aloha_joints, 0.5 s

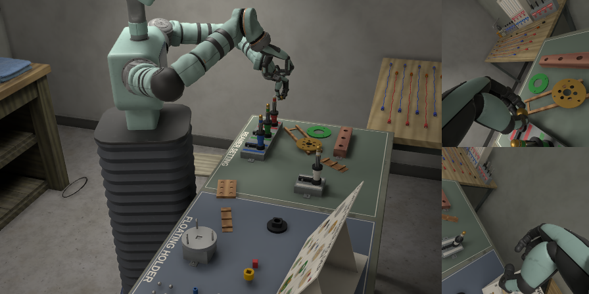R joints 83 89 -50 106 119 -100 70, 451 -350 1390, 1 1 -100, 100 0 1, 14, tips 14 21 91, 14 58 92, 5 36 62. L joints 77 35 -74 93 96 -129 161, 509 97 1131, 0 1 -100, -71 -70 -1, 6, tips 13 -29 104, 20 -49 106, 5 -47 105. Torso joints 427. Base. Camera 317 -1772 1952, -3 87 -49, 100 1 -3
[1.346, 0.611, -1.285, 1.620, 1.678, -2.248, 2.802, 0.08, 0.013, -0.029, 0.104, 0.020, -0.049, 0.106, 0.005, -0.047, 0.105, 1.448, 1.559, -0.869, 1.850, 2.084, -1.745, 1.221, 0.17, 0.014, 0.021, 0.091, 0.014, 0.058, 0.092, 0.005, 0.036, 0.062, 0.427, 0.000, 0.000, 0.000]

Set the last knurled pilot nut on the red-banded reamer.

[1.362, 0.602, -1.299, 1.633, 1.704, -2.270, 2.841, 0.00, 0.014, -0.038, 0.101, 0.019, -0.044, 0.104, 0.005, -0.043, 0.103, 1.430, 1.596, -0.857, 1.865, 2.093, -1.720, 1.196, 0.18, 0.014, 0.020, 0.091, 0.014, 0.058, 0.092, 0.005, 0.036, 0.062, 0.427, 0.013, 0.049, 0.190]
